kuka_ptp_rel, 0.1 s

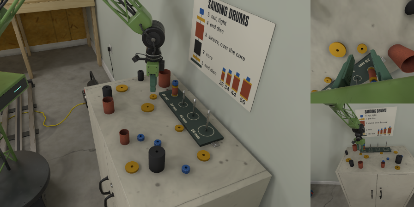R joints -10 40 96 0 44 3, 880 144 52, 0 0 -100, -12 99 0, 45. Torso joints 618. Base. Camera 1069 -783 656, -15 79 -59, 98 20 1

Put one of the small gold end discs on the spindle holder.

PTP_REL {A1 0.00, A2 0.35, A3 0.33, A4 0.01, A5 -0.70, A6 -1.14}
